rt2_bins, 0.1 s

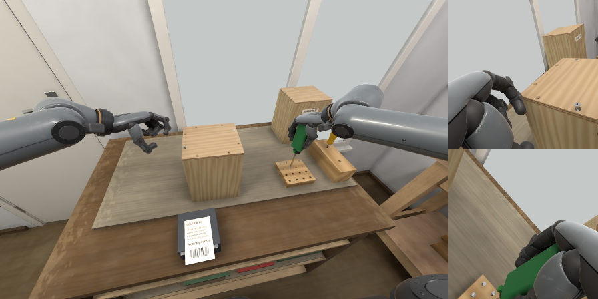R 542 -337 196, 2 -3 -100, 96 29 1, 35, tips 12 21 123, 26 71 125, 6 75 124, -15 75 121. L 538 126 254, -2 -46 -89, -82 52 -25, 20, tips 17 -21 108, 26 -72 109, 6 -44 75, -13 -40 67. Base. Head -8 43. Camera 132 -11 574, 73 -10 -68, -14 -99 0

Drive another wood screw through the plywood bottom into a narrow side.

0 128 128 127 128 128 128 202 128 128 128 128 128 128 128 128 128 128 128 128 128 128 128 128 128 128 201 128 128 128 128 128 128 128 128 128 128 128 128 128 128 128 128 128
